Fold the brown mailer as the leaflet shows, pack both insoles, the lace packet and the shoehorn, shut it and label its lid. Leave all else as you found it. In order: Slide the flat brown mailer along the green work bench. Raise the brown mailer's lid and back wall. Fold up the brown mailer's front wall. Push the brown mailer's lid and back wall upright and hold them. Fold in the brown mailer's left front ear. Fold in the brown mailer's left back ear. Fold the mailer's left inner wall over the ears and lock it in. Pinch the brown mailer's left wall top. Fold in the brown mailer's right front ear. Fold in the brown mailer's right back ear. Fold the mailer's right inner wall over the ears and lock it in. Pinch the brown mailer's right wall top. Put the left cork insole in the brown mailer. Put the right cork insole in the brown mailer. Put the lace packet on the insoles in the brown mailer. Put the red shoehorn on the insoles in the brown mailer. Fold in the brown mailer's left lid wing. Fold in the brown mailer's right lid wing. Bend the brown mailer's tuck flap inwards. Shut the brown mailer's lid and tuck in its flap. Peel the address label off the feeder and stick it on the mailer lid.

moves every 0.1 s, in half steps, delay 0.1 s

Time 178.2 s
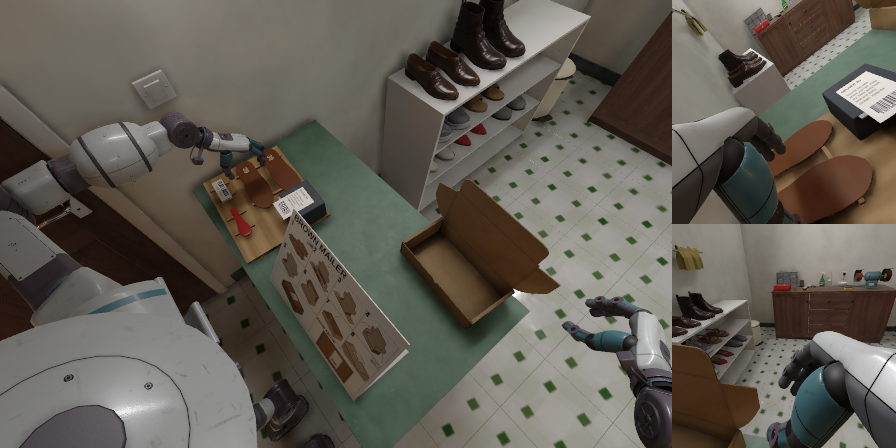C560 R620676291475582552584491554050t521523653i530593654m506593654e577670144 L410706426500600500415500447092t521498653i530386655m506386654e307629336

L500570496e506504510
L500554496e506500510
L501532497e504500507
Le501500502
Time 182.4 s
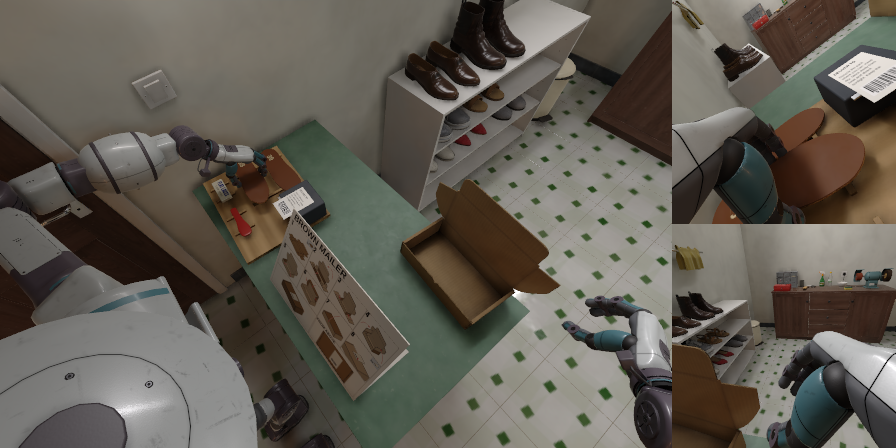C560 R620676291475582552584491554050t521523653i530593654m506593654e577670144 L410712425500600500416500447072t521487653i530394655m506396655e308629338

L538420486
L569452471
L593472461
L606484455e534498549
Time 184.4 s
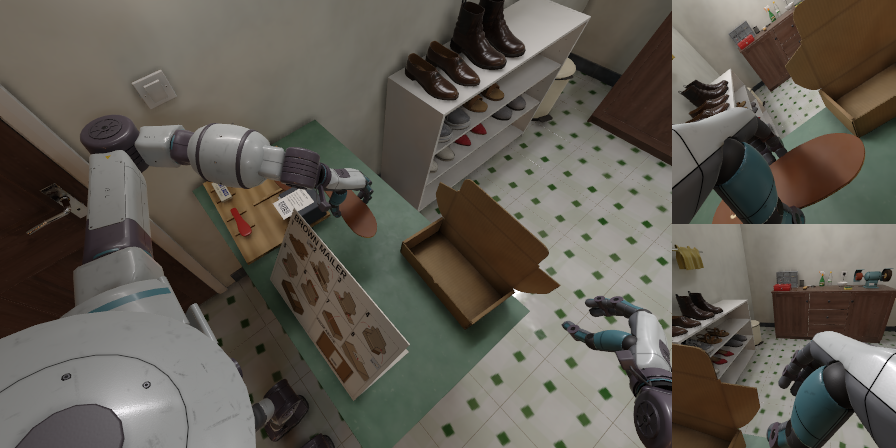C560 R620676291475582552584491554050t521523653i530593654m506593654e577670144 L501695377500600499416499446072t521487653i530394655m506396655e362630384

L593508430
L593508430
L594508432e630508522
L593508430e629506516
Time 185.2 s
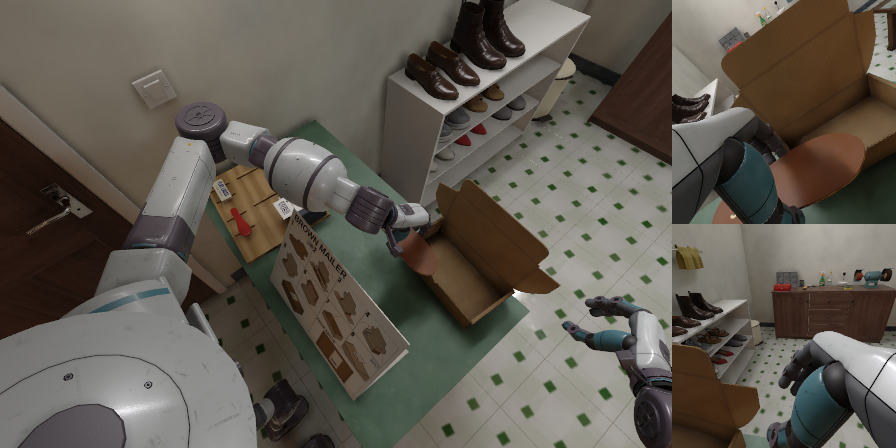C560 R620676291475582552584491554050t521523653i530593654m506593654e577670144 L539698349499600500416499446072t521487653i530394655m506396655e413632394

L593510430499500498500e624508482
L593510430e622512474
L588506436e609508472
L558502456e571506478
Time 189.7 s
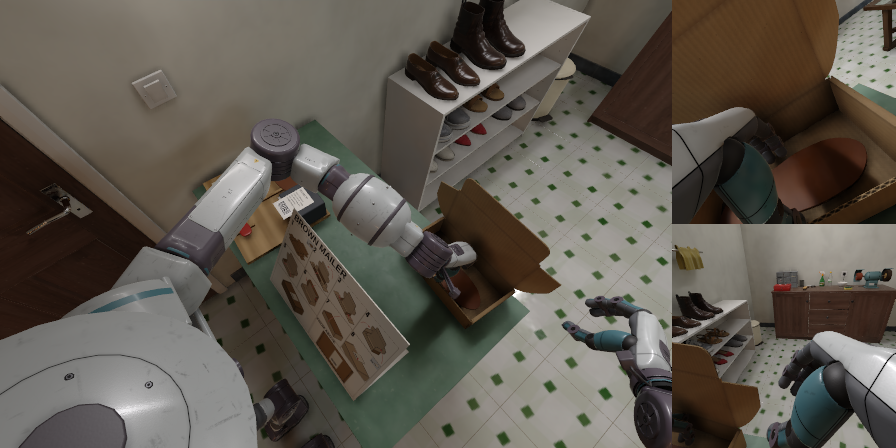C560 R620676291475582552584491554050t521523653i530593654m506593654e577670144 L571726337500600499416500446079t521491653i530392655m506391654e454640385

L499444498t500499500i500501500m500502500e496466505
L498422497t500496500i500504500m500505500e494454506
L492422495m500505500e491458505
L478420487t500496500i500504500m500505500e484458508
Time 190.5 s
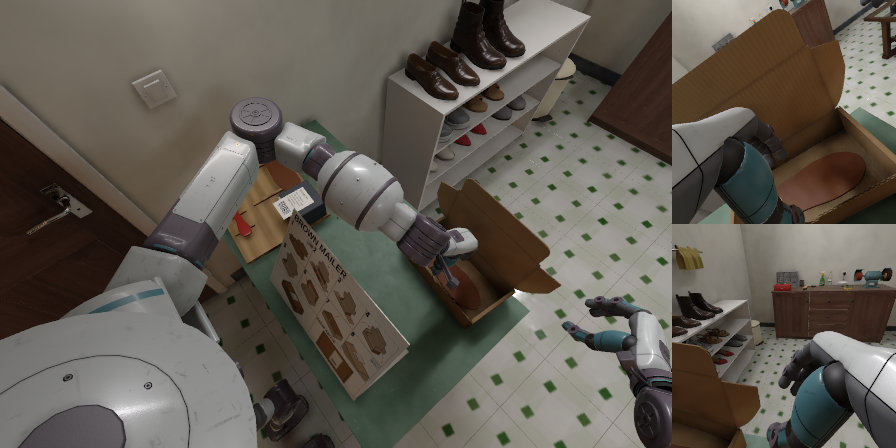C560 R620676291475582552584491554050t521523653i530593654m506593654e577670144 L562701335501600500416500446068t522486653i530397655m506398654e447627388

L416486569499504503500t500503500i500498500m500498500e385492527
L415492584e372494523
L413498585498502501500i500499500e370498517
L415494584500502500500t500503500i500499500m500498500e371494510
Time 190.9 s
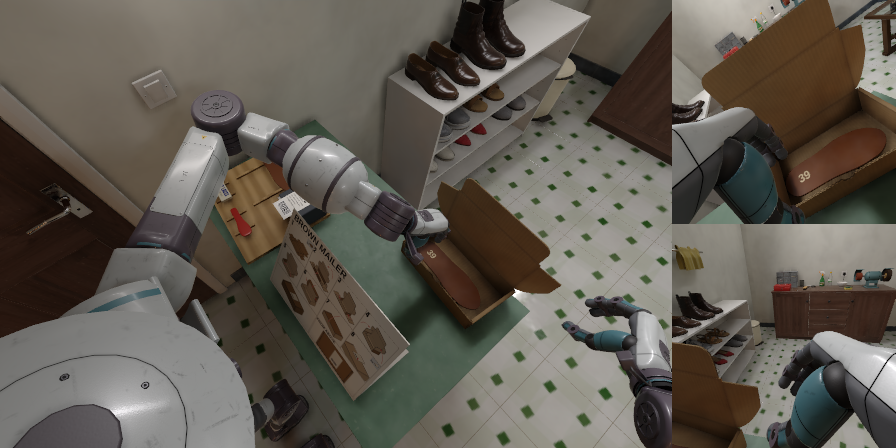C560 R620676291475582552584491554050t521523653i530593654m506593654e577670144 L545697348500600500415500448070t522487653i530396655m506396654e426625393

L416494581e374500503
L417488583500502500500t500503500i500497500m500497500e376498495
L417492583499504503500i500498500m500498500e380498490
L418492584t500503500i500497500m500497500e381500485
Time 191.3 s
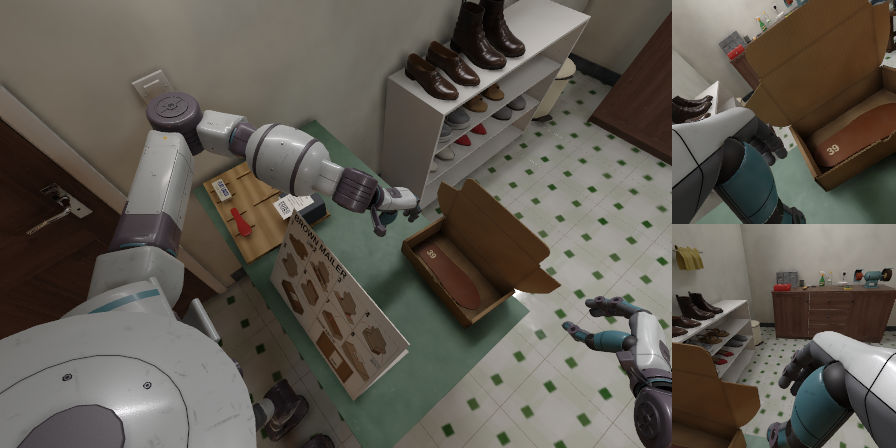C560 R620676291475582552584491554050t521523653i530593654m506593654e577670144 L528696365501600500414500449075t521490653i530394655m506394654e400625394

L417494583501502502500e387506479
L417492583500502500500t500503500i500497500m500497500e389504473
L414494582500502500500e395502469
L415494584500502500500t500503500i500497500m500497500
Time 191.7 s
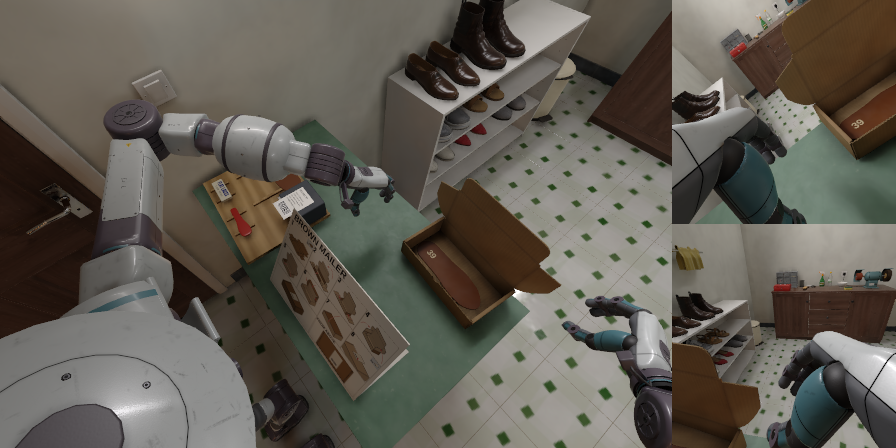C560 R620676291475582552584491554050t521523653i530593654m506593654e577670144 L511694381500600500413500451081t521493653i530391655m506391654e377625389

L416494581500502500500
L416494581500502500500t500503500i500497500m500498500
L416496581m500498500
L412498578t500503500i500498500m500497500
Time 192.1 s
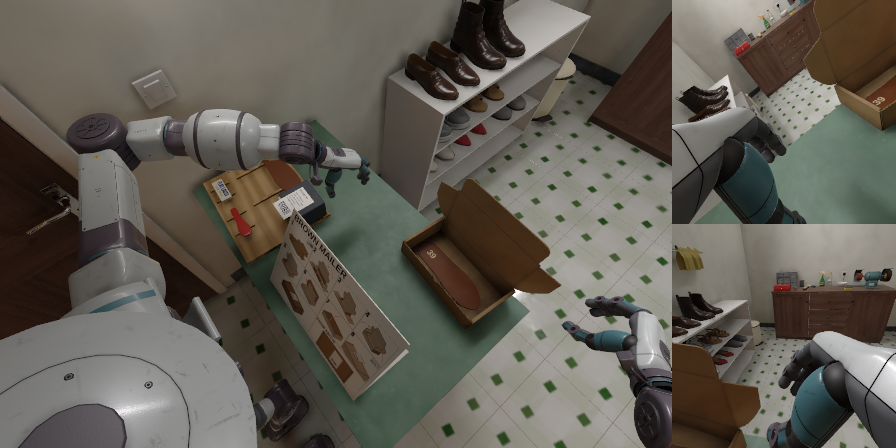C560 R620676291475582552584491554050t521523653i530593654m506593654e577670144 L494693397501600500412500453087t521496654i530388655m505388654e357627382

L411500577m500498500
L409502573499496503500
L408506572
L407508570501494502500
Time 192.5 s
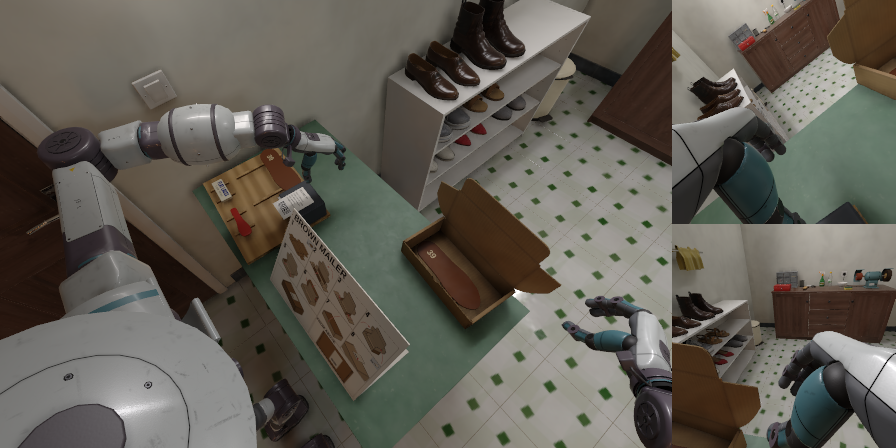C560 R620676291475582552584491554050t521523653i530593654m506593654e577670144 L476693412500600499412500452091t521498654i530387655m505386654e343629374

L406510568500494500500
Re499500498 L404514565500492500500e450512460
L404514565500490500500e453514460
L403514563501490502500e459514462
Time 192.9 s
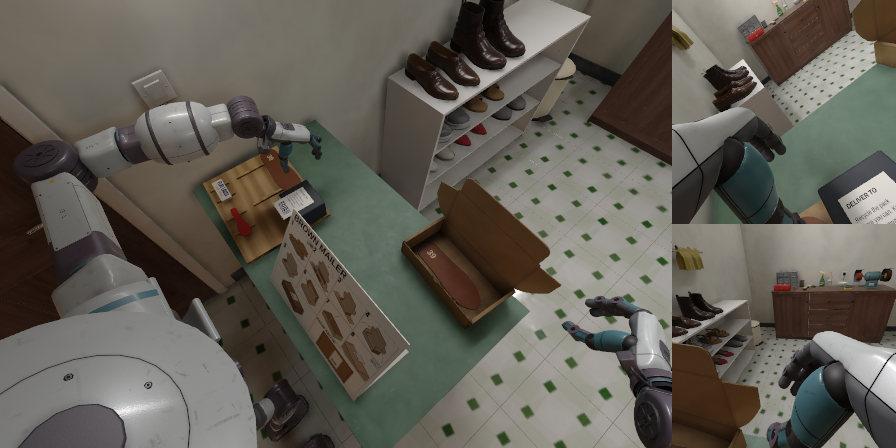C560 R620676291475582552584491554050t521523653i530593654m506593654e577670144 L457695426500600499415500448091t521498654i530387655m505386654e332630366

L401516561501490502500
L401516561500490500500
L407514558500490500500
L439510539
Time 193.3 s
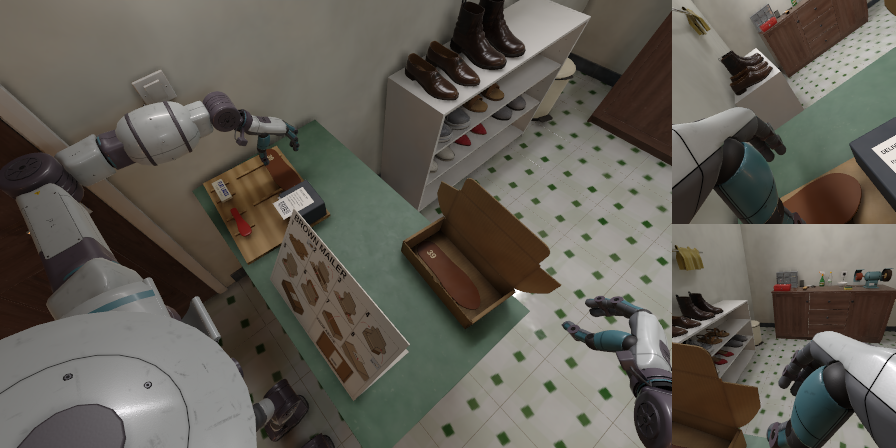C560 R620676291475582552584491554050t521523653i530593654m506593654e577670144 L437699438501600499418500442091t521498654i530387655m505386654e324632358

L477504516
hold
hold
hold
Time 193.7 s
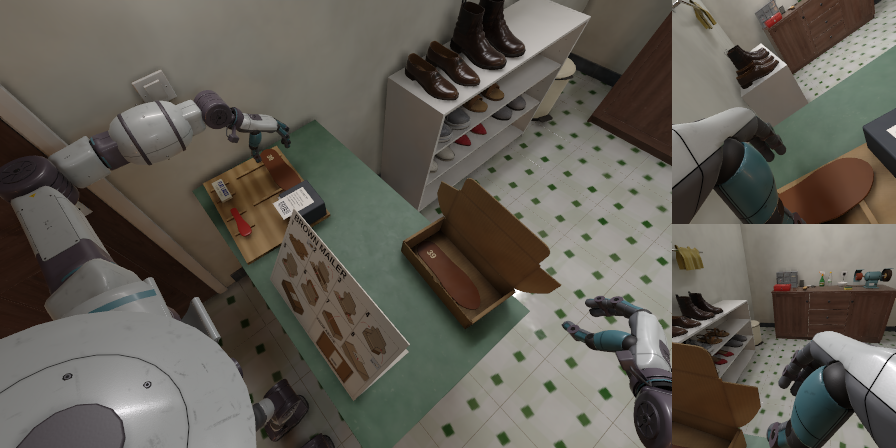C560 R620676291475582552584491554050t521523653i530593654m506593654e577670144 L432699442500600499419500441091t521498654i530387655m505386654e322632356

hold
L499536498e504504502
L502572496e509502507
L502592496500502500500e512504509
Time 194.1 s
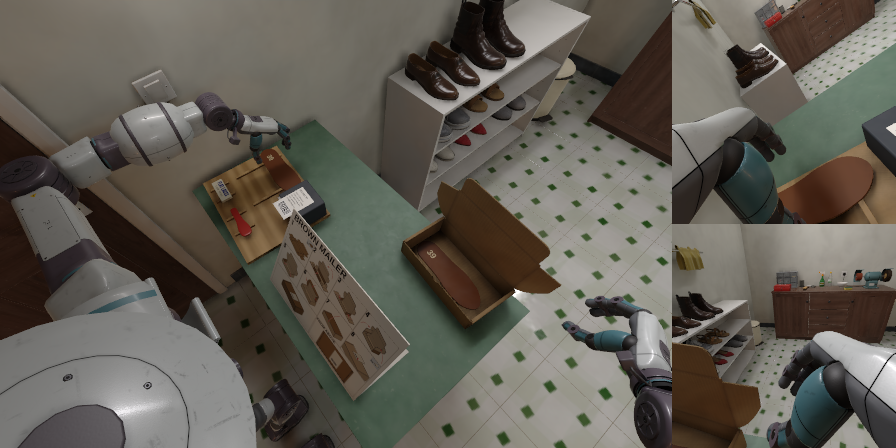C560 R620676291475582552584491554050t521523653i530593654m506593654e577670144 L432704441500600499419499441091t521498654i530387655m505386654e323632356

L506580499
L502566499
L501554497
L499540498
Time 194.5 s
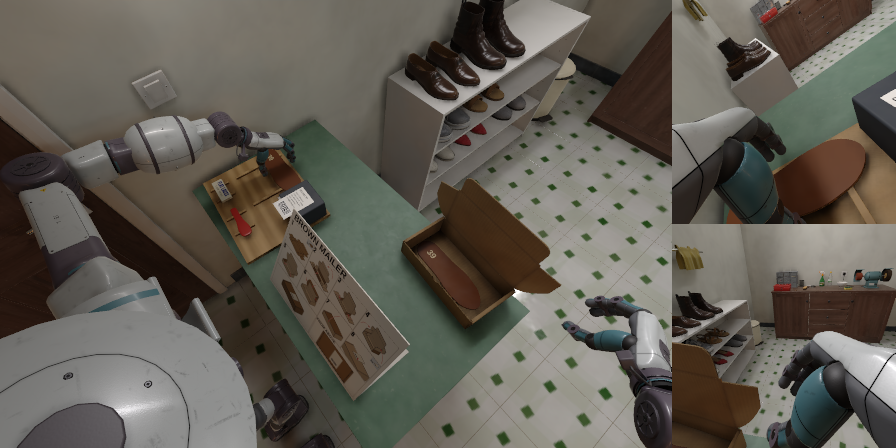C560 R620676291475582552584491554050t521523653i530593654m506593654e577670144 L433719441500600499419500442091t521498654i530387655m505386654e325632359

L500534500
L500520500
hold
hold
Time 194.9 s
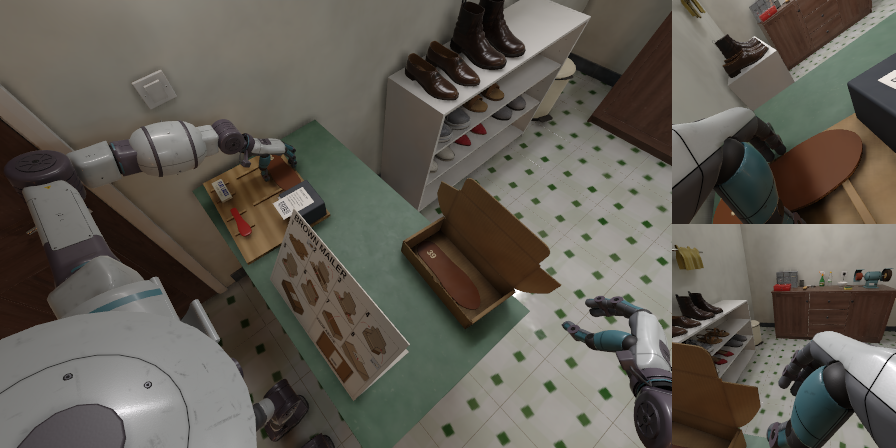C560 R620676291475582552584491554050t521523653i530593654m506593654e577670144 L433725441500600499419500442091t521498654i530387655m505386654e327632360

Li500501500m500502500
Lt500496500i500504500m500505500
Lm500505500
Li500504500
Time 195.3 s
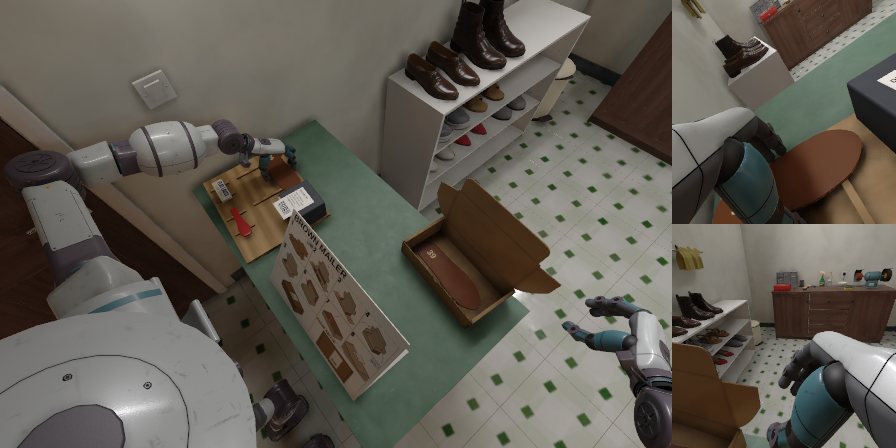C560 R620676291475582552584491554050t521523653i530593654m506593654e577670144 L433725441500600499419500442086t521496654i530389655m505389654e327632360

Lt500501500i500500499m500501500
Lt500496500i500502500m500502500
Lt500500499i500501500m500501500
Lt500501500
Lt500496500i500505500m500503500
Lt500497500i500502500m500501500
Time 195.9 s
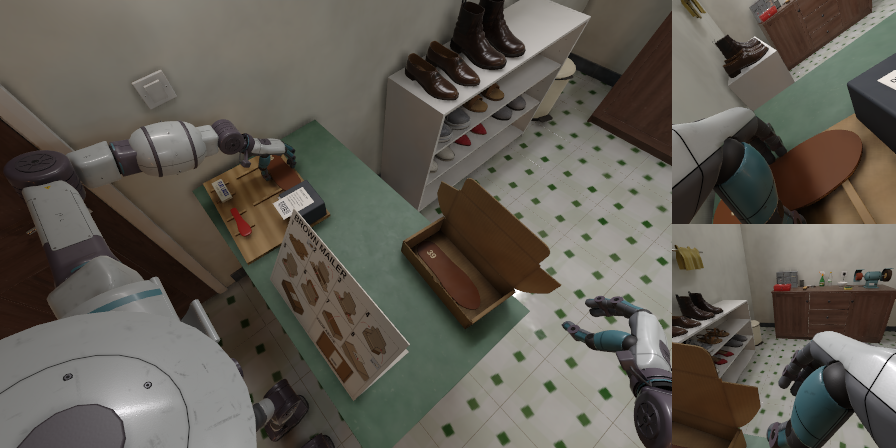C560 R620676291475582552584491554050t521523653i530593654m506593654e577670144 L433725441500600499419500442082t521494653i530392655m506392654e327632360

Lt500495500i500504500m500504500
Lt500501500i500501500m500505500
Lt500501500
Lt500499500m501500500
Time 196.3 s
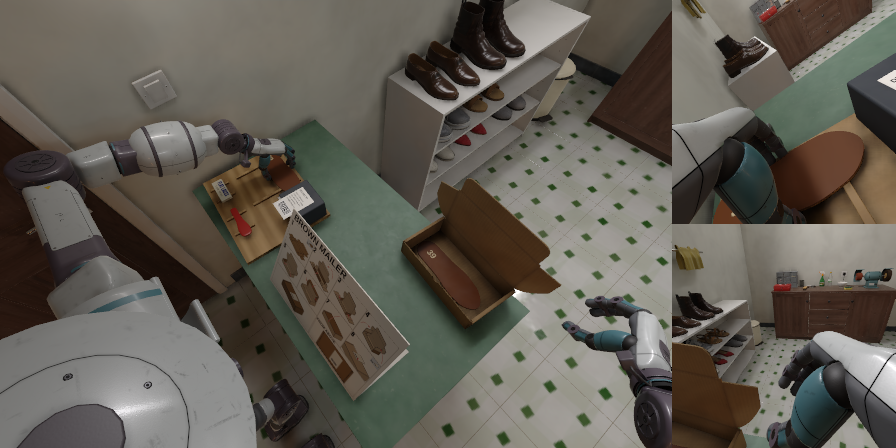C560 R620676291475582552584491554050t521523653i530593654m506593654e577670144 L433725441500600499419500442075t521492653i530395655m506397654e327632360

Lt500492500i500504500m501500500
Lt501487500i500507500m500502500
Lt501484500i500509500m500504500
Lt501486499m500505499
Lt500486499i500511499m500506499
hold
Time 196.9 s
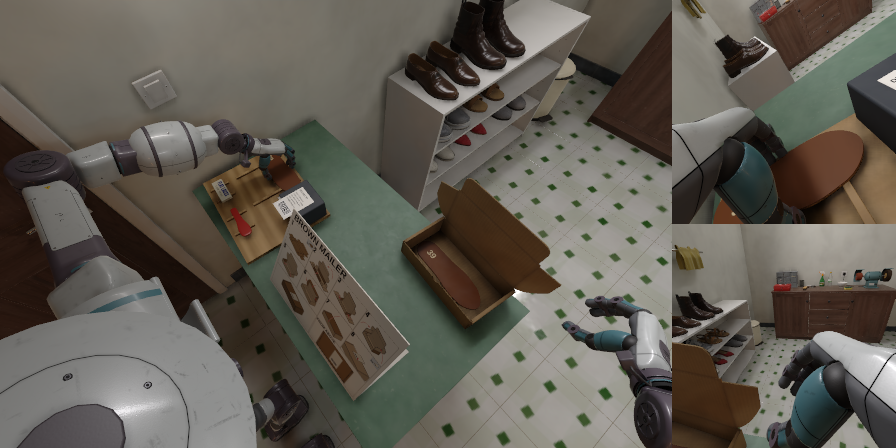C560 R620676291475582552584491554050t521523653i530593654m506593654e577670144 L433725441500600499419500442072t522489653i530396655m506397654e327632360

hold
hold
L500472500
L500442500
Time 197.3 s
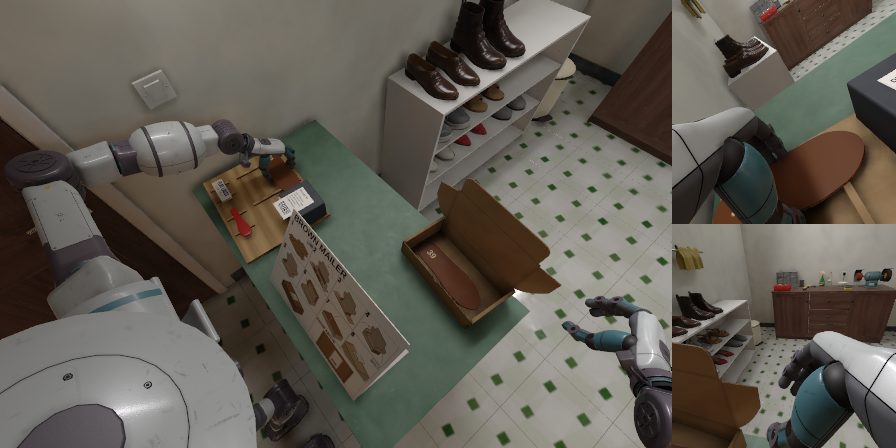C560 R620676291475582552584491554050t521523653i530593654m506593654e577670144 L433724441500600499419500442072t521489653i530397654m506397654e327632360

L500410500e484508481
L502400499
L518404491
L538422477t502485500i500509500
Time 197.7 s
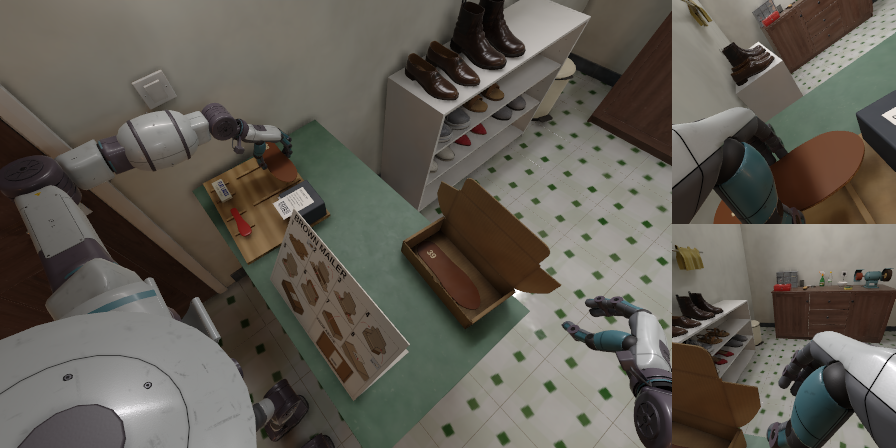C560 R620676291475582552584491554050t521523653i530593654m506593654e577670144 L433707441501600500419500441072t521490653i530397654m506397654e323633357

L567448460
L588470448498502501500
L599482439
L600484438500504500500
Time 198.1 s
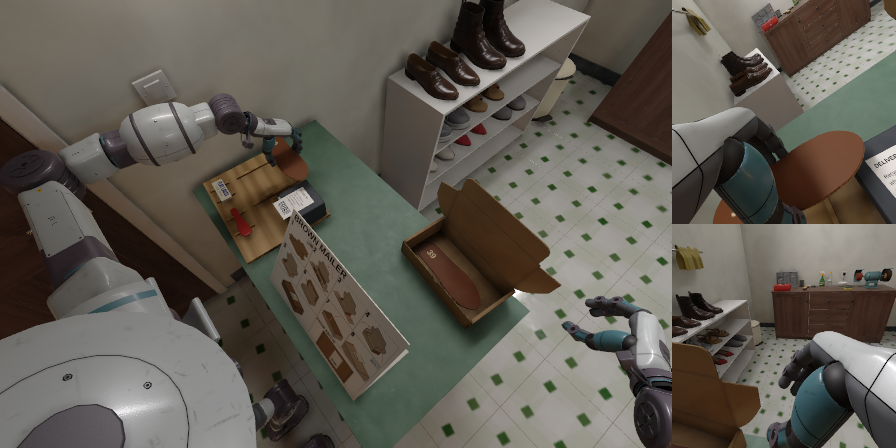C560 R620676291475582552584491554050t521523653i530593654m506593654e577670144 L447697432500600499419500442072t522489654i530397655m506397654e326631360

L599484436
L596486435
L595488434
L594492432500502500500
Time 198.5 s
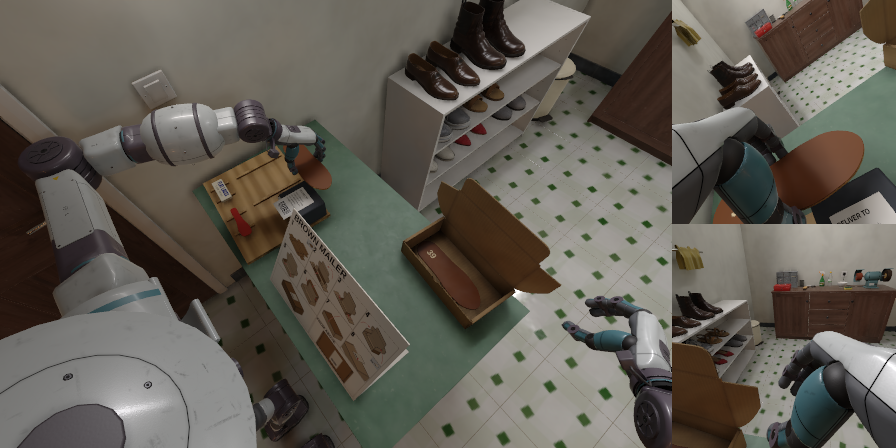C560 R620676291475582552584491554050t521523653i530593654m506593654e577670144 L466694420500600499418500443072t522489654i530397655m506397654e335629367

L595494429
L593496426
L590498425499502498500e571490544
L589500423e574486542
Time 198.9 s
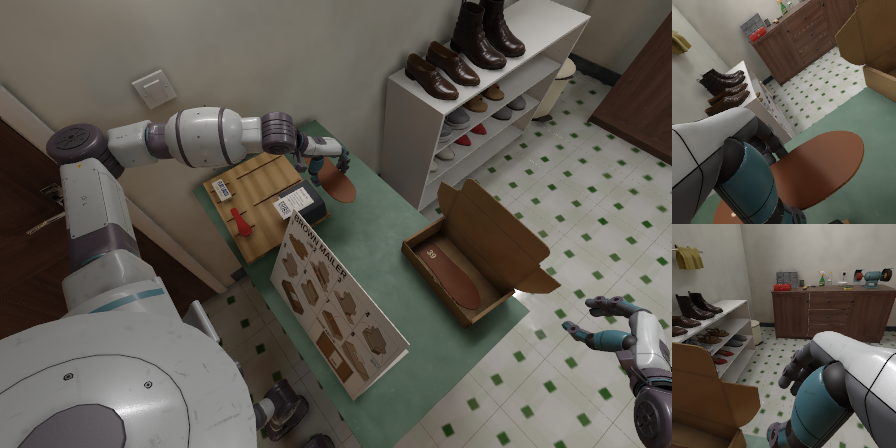C560 R620676291475582552584491554050t521523653i530593654m506593654e577670144 L485693405500600500417500444072t522489654i530397655m506397654e347628376

L587504423e580484541
L584508419500502500500t500485499
L586506418
L585508416
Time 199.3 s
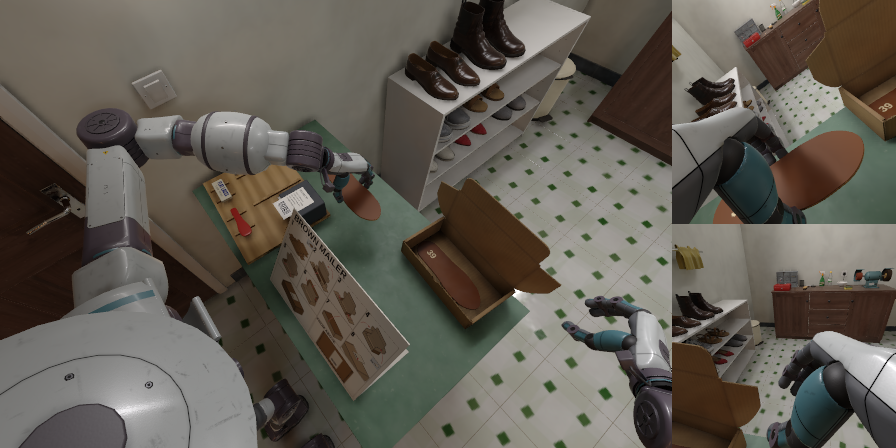C560 R620676291475582552584491554050t521523653i530593654m506593654e577670144 L503694390500600500417500445072t522489654i530397655m506397654e363626384

L585510416e607494531
L583508417e610488528
L584508419500502500500
L583510417
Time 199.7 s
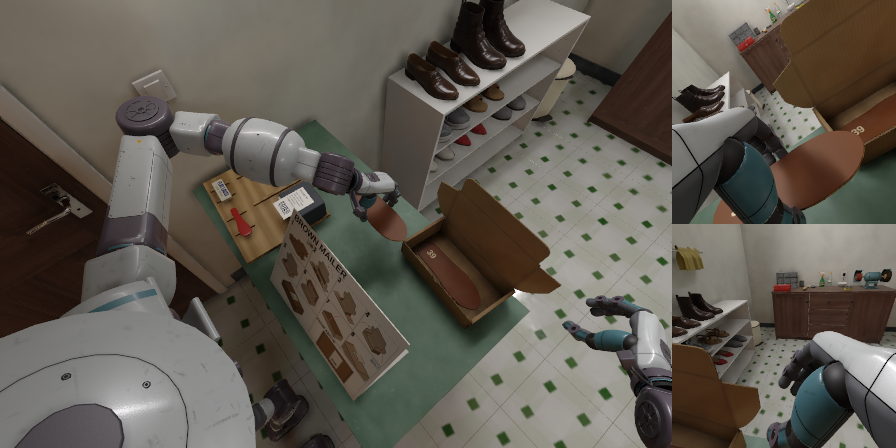C560 R620676291475582552584491554050t521523653i530593654m506593654e577670144 L520696373500600500417500445072t522489654i530397655m506397654e384624391

L586506418
L583508417e622498506
L583508417499502498500e625494498
L585508416
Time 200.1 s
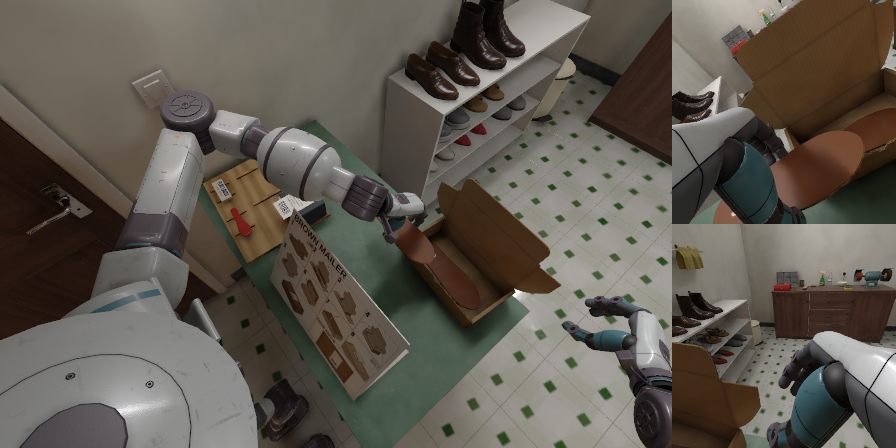C560 R620676291475582552584491554050t521523653i530593654m506593654e577670144 L537697357500600500416499445072t522489654i530397655m506397654e408625394

L582512416
L583508417e623508480
L584506419e622502474
L579506422e614502469
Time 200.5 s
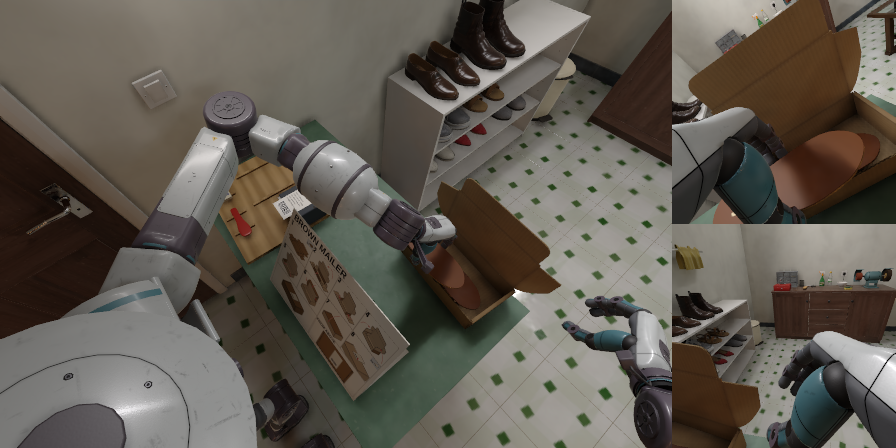C560 R620676291475582552584491554050t521523653i530593654m506593654e577670144 L554699340500600499416499446072t522489654i530397655m506397654e433625392

L551506449
L520502479
hold
hold
